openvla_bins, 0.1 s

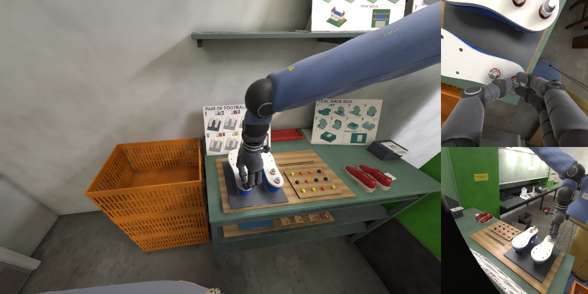R 104 139 602, 0 77 64, 42 58 -70, 4, tips 0 -15 176, 15 12 177, -15 11 178. Base. Camera 638, 0 -77 -64

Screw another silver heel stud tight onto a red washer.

128 128 128 128 156 152 0 128 128 128 128 128 128 128 128 128 128 128 128
